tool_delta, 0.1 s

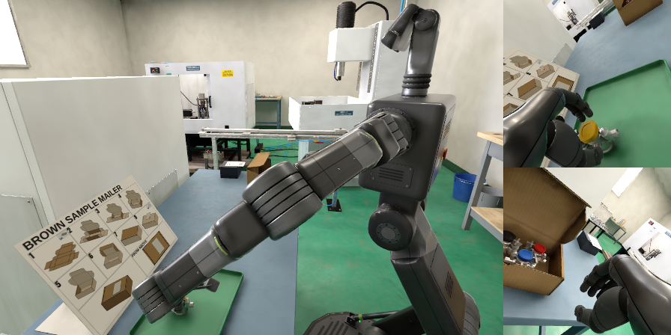R 262 466 1199, -29 94 20, -78 -35 52, 21, tips 15 29 124, 21 64 125, 4 65 126, -13 66 121, -28 67 109. L -201 549 527, -5 97 26, 20 26 -94, 47, tips 15 -16 124, 24 -77 125, 6 -78 125, -10 -40 66, -22 -39 60. Base. Camera 1409, -1 34 94, 100 2 0

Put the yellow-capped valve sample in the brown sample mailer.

R500500500500500500501t500500500i501500500m500499499l500500500 L500500500500500500492t500495500i500504500m500505500r500500499l501500500 B500500500
